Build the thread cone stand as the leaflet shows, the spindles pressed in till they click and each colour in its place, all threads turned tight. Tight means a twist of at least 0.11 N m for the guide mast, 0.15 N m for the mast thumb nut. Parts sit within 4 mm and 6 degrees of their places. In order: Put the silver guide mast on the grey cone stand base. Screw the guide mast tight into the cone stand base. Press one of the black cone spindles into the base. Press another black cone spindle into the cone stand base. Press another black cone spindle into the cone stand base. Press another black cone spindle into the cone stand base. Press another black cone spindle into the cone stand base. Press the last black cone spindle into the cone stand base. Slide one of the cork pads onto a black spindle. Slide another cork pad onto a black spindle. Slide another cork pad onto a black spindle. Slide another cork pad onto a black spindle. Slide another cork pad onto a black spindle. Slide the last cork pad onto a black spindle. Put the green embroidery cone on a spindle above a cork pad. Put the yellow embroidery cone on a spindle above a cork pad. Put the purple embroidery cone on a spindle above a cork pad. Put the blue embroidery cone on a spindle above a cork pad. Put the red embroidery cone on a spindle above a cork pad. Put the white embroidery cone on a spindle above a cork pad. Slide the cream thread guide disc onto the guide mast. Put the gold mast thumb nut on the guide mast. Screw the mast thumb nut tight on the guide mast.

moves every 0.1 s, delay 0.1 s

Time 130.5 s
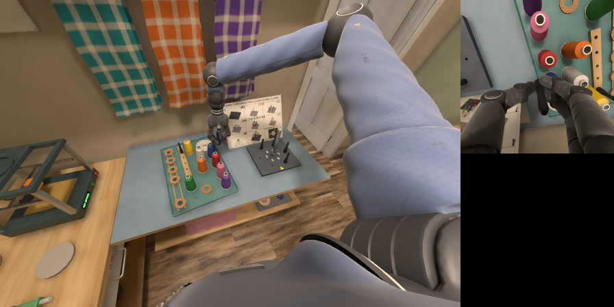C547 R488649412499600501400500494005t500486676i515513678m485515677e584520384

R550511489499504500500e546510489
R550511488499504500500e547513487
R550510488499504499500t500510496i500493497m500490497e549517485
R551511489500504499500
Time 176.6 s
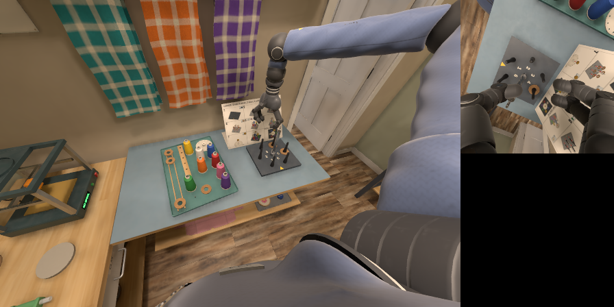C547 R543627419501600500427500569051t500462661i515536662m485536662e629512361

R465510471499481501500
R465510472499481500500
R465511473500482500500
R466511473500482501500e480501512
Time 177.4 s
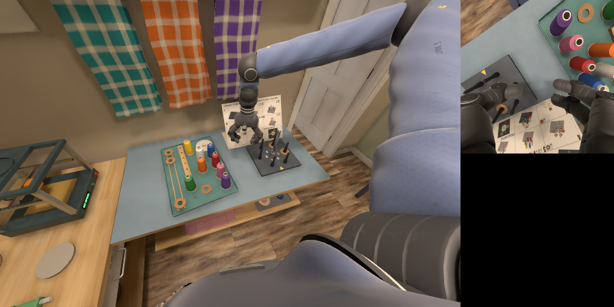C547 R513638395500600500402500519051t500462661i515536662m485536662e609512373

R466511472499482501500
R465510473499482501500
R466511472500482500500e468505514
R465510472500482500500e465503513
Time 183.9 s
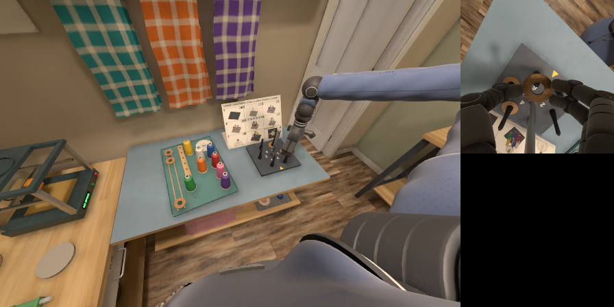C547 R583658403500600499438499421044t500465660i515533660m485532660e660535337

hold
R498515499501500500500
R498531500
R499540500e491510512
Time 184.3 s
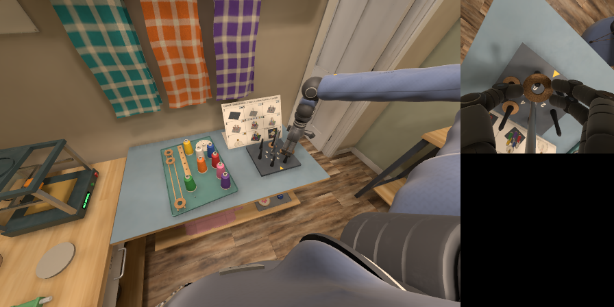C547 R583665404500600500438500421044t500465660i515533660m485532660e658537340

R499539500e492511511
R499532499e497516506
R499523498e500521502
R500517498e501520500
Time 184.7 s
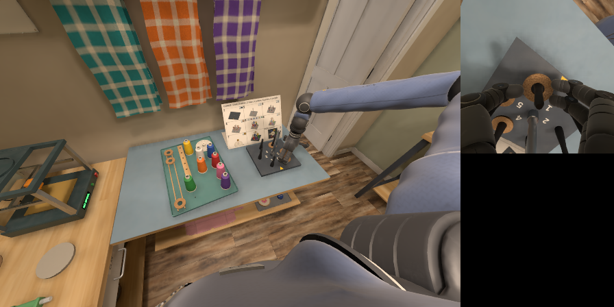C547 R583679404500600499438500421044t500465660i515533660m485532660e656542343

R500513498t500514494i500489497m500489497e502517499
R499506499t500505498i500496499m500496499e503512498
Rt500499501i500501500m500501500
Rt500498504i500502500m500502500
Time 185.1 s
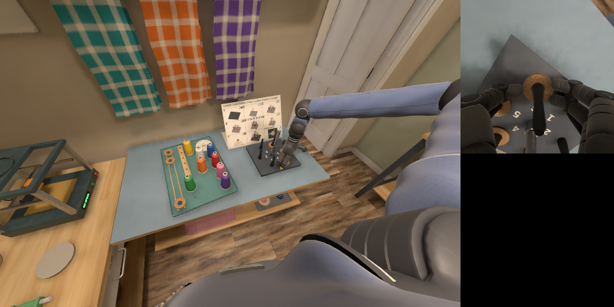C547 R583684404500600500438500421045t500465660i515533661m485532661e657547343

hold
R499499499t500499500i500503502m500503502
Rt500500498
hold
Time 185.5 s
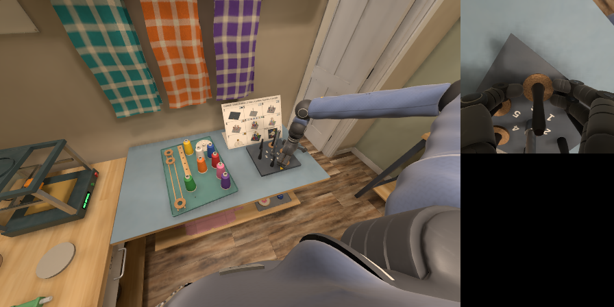C547 R583684404500600500438500421049t500464662i515535662m485535662e657547343

Rt500499499
Rt500499500
hold
R499496498
R499480498
R499463499
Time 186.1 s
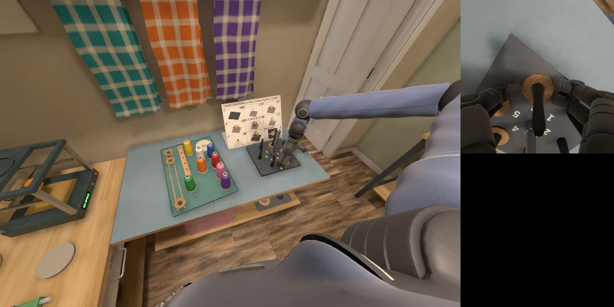C547 R583681403500600500438500421050t500463661i515536663m485536663e658546341

R497451498
R491447496
R480451493499502499500
R468458489499505499500
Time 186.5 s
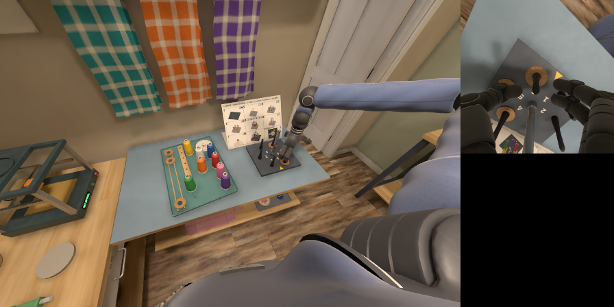C547 R580662403499600501438500422050t500463661i515536663m485536663e659542339

R458471487499510499500
R451483485499513500500e476490525
R447493484499514500500e473490528
R447498485499514500500e469492530
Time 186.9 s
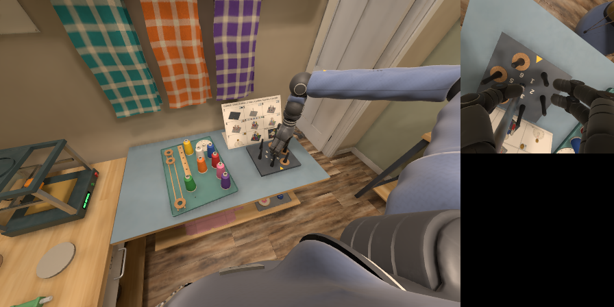C547 R562652398500600500427500432050t500463661i515536663m485536663e650537349

R446500487500514500500e466494531
R445500490500514500500e462493532
R445500493500514501500e458491531
R445501496500514501500e456494530
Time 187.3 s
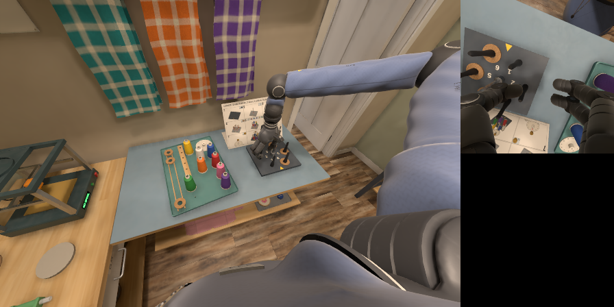C547 R538652393501600500414501450050t500463661i515536663m485536663e632532364

R446501499500514500500e456500529
R446501501500514501500e456501526
R445500503500514501500e455500524
R446500504500514501500e453500522
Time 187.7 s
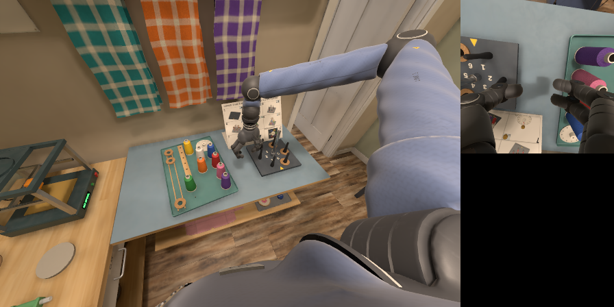C547 R515654393500600500405500469050t500463661i515536663m485536663e611531376

R446500505500514501500e447490520
R446500506501514501500e447489517
R446500506501514500500e451497515
R446501506500514501500e452505513
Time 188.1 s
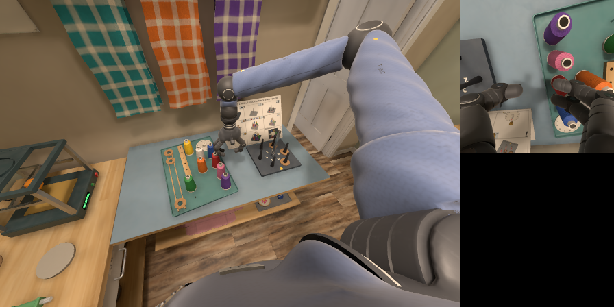C547 R489654397501600500400501493050t500463661i515536663m485536663e587527385

R446500507501514501500e452508512
R446500506501514500500e451511511
R445501505501514501500e451509508
R446501505501514501500
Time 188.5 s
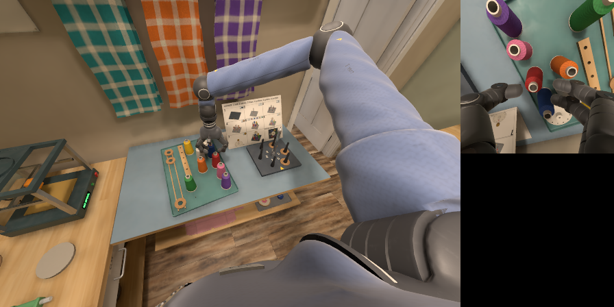C547 R468656400501600499401501513050t500463661i515536663m485536663e565530389

R446500506501514500500e451509504
R446500506501514500500e445496500
R446501506501514501500e444494497
R446500506501514501500e448503496
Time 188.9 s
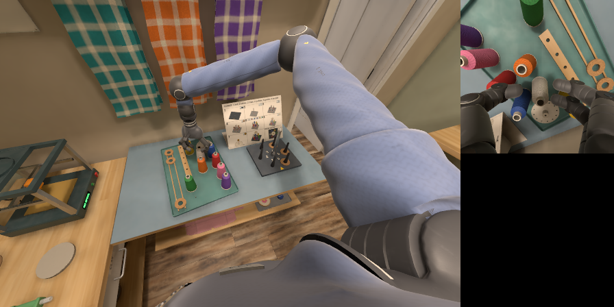C547 R445657403501600499406501534050t500463661i515536663m485536663e541529389

R446502505501514501500
R447505506501514501500
R448510506501514501500
R450517505501513500500e447522489
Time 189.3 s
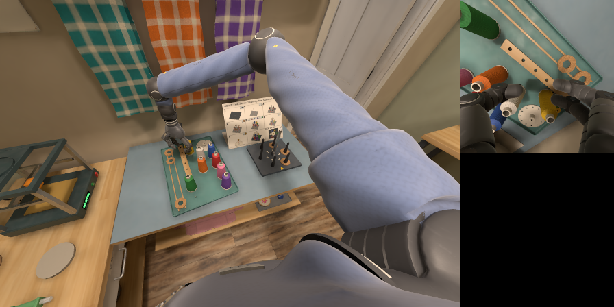C547 R422659406500600499415501553050t500463661i515536663m485536663e519536387

R457527504501508500500
R466535503
R480535502
R491530501502500501500
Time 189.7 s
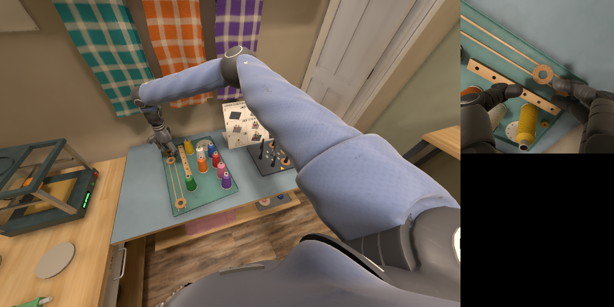C547 R405671408501600499421502562050t500463661i515536663m485536663e502547382

R498517500
hold
R501499499
hold
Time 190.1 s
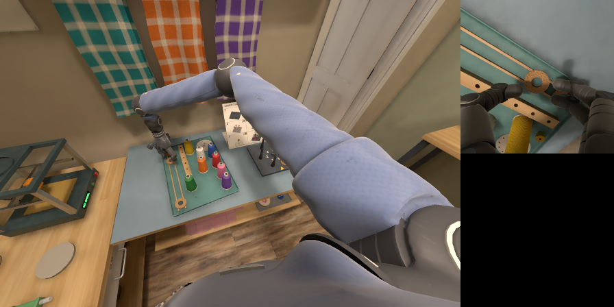C547 R404678409500600500421500562050t500463661i515536663m485536663e501550382

hold
hold
R500500499
hold
hold
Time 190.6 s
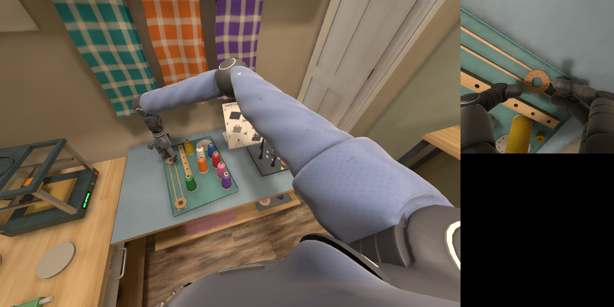C547 R404678409500600500421500562050t500463661i515536663m485536663e502550382

hold
R500510498e494506498
R500520498
R500520498
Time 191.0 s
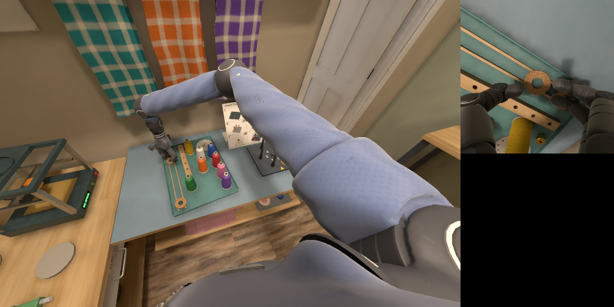C547 R404683409500600500421500562050t500463661i515536663m485536663e500552382

R500513499
R499506499
R499502498
hold
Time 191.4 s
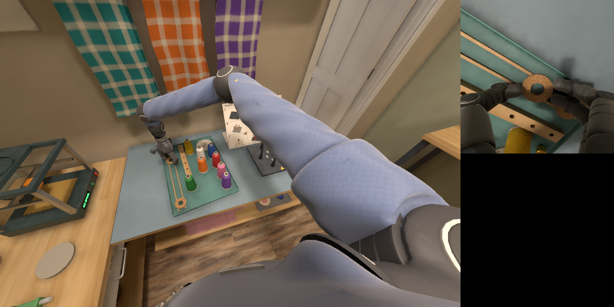C547 R404687409500600500421500562050t500463661i515536663m485536663e500555381

Rt500504498i500496497m500496497
Rt500505498i500495497m500495497
Rm500496498
Rt500497501i500499500m500499500
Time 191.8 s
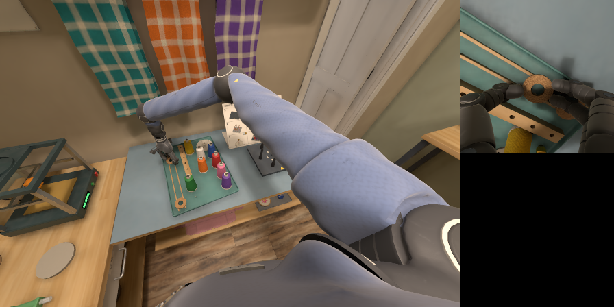C547 R404687409500600500421500562045t500465659i515533660m485533660e500555382

Rt500504499i500495498m500495498
Rt500511496i500490496m500490496
R500495499t500517492i500486494m500486494
R500480499i500486495
R501462499
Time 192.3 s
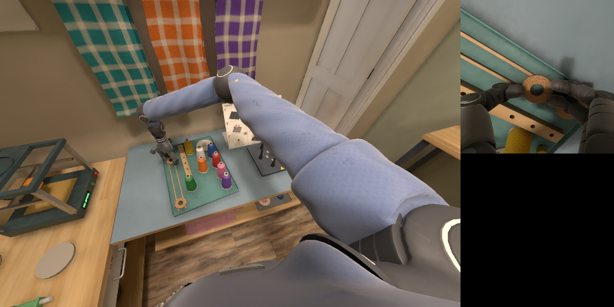C547 R404684409500600500421500562044t500465660i515532660m485532660e501553382

R504450499e510470504
R511447500m500486495e514468504
R523451503e523469506
R534460505499498500500e533473508
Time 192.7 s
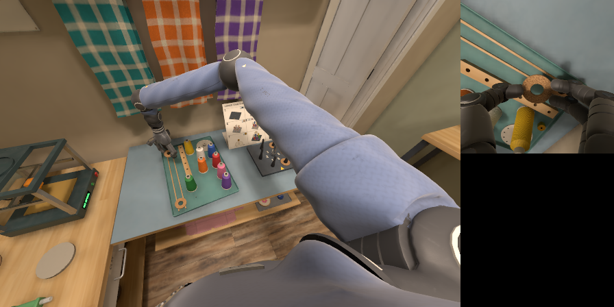C547 R408665409499600501421499562044t500465660i515532660m485532660e510539385

R544471507499497500500
R551481508499496499500
R554489509499495499500
R555495509499495499500e547492506
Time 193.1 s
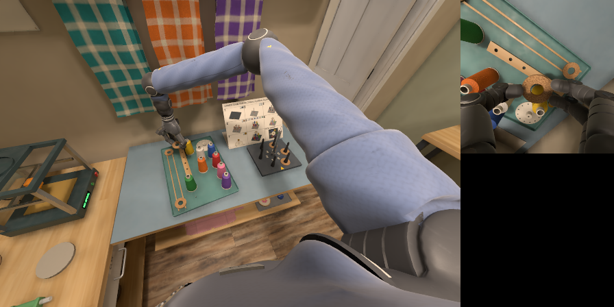C547 R427654413499600501418499557044t500465660i515532660m485532660e531531389

R555497508499495499500e547492504
R555497508499495499500e547496503
R555497508499495499500e547496501
R555498508500495499500e547496499
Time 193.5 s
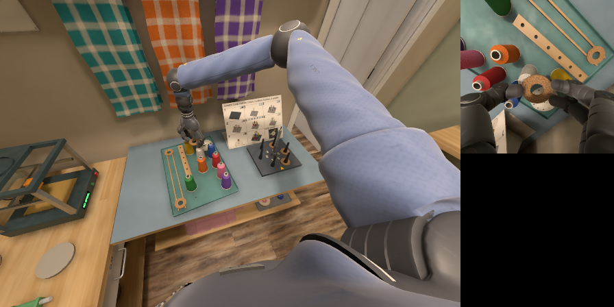C547 R455653417500600500413500550044t500465660i515532660m485532660e553528389

R554498508500495500500e547497497
R553497508499495500500
R555497509499495499500
R555497509500495499500e543499493
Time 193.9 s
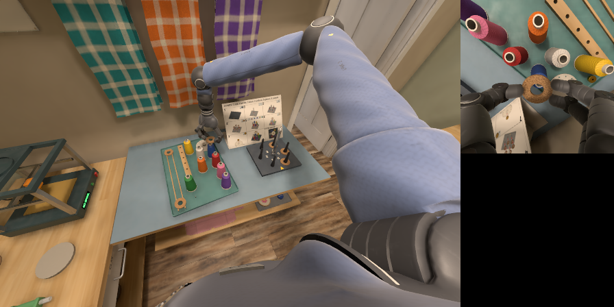C547 R475652421499600500410499544044t500465660i515532660m485532660e574526387

R554498508500495499500e543497491
R554497508500495499500e543497489
R555498508500495499500e542499488
R554497508500495500500e541501487
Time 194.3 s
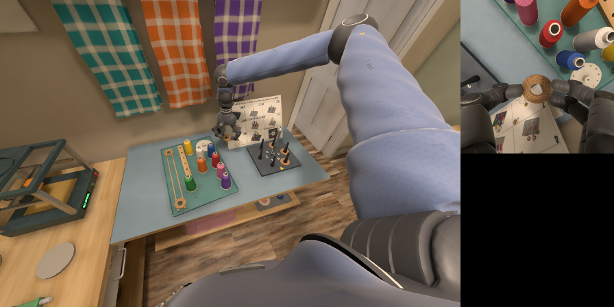C547 R499652425500600500407500537044t500465660i515532660m485532660e594524382

R553497508500495500500e539501486
R554497508500495499500e538501485
R555497508500495499500e536501484
R554498509500495500500e536502483
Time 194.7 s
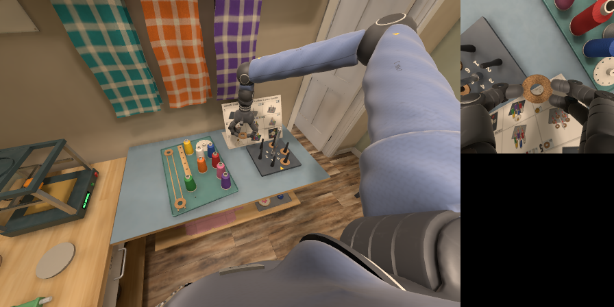C547 R523652429499600500404499529044t500465660i515532660m485532660e611524375

R554502508500495500500e532504484
R551506508500496499500
R538513505500498499500
R523517503
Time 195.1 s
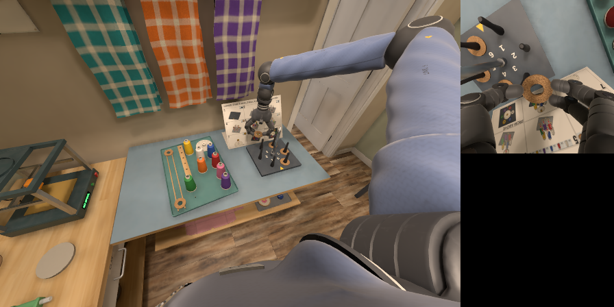C547 R546654433499600500403499523044t500465660i515532660m485532660e624526368

R510512501
hold
hold
R500498498
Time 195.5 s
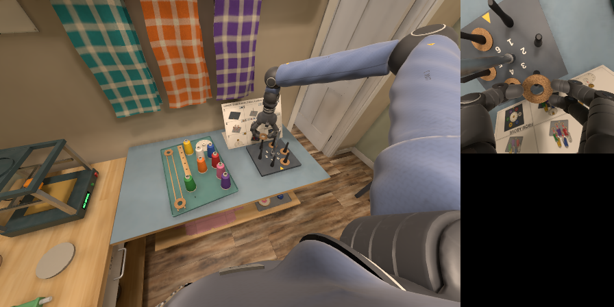C547 R550658433500600500403500523044t500465660i515532660m485532660e625528367

hold
hold
R498515499
R497531498e492516508
